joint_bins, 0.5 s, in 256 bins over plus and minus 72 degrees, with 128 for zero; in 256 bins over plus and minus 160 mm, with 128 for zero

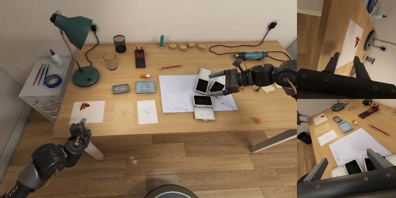R joints 90 37 -63 78 -69 18 -112, 665 -159 920, 27 74 -61, 94 -35 0, 110. L joints 50 79 -45 128 -59 -42 38, 534 470 796, 80 11 -59, 59 8 80, 42. Torso joints 502. Camera 226 178 1489, 54 -4 -84, -5 -100 1

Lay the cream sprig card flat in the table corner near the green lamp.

128 128 128 128 128 128 128 255 147 131 138 131 100 152 141 117 128
